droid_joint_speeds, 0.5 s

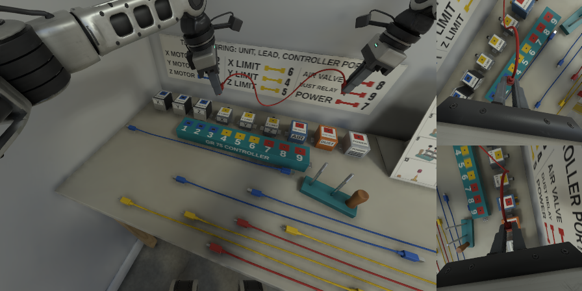R joints 99 45 -98 48 111 -87 -67, 580 -371 219, 10 27 -96, 94 -35 0, 13. L joints 93 10 -84 57 97 -81 -42, 575 1 219, 9 -29 -95, -100 -4 -9, 13. Torso joints 390. Base. Head 0 48. Camera 119 0 481, 67 0 -74, 0 -100 0

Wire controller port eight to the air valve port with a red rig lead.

[-0.42, 0.00, 0.26, -0.06, 0.31, 0.35, -0.22, 1.00, -0.35, -0.29, 0.03, 0.15, -0.17, 0.61, 0.51, 1.00, -0.002, 0.000, 0.000, 0.000, 0.00, 0.00]
